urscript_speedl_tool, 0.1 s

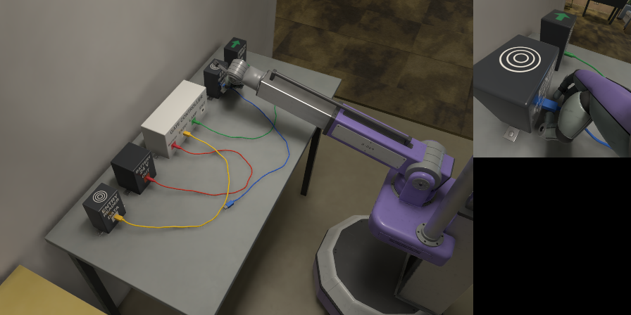R -40 1120 1346, -43 90 10, 46 12 88, 11, tips 17 25 104, 17 69 105, 7 34 83, -8 30 74, -18 32 65. Base. Camera 1156, 0 76 65, 100 0 0

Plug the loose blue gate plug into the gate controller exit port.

speedl(in_tool([-0.024, -0.039, -0.072, 0.03, -0.02, -0.08]), a=5)
rq_move(225)
set_thumb([0.000, 0.000, 0.000])
set_index([0.000, 0.000, 0.000])
set_middle([0.000, 0.000, 0.000])
set_ring([0.000, 0.000, 0.000])
set_little([-0.004, 0.008, 0.023])
set_base([0.000, 0.000, 0.00])
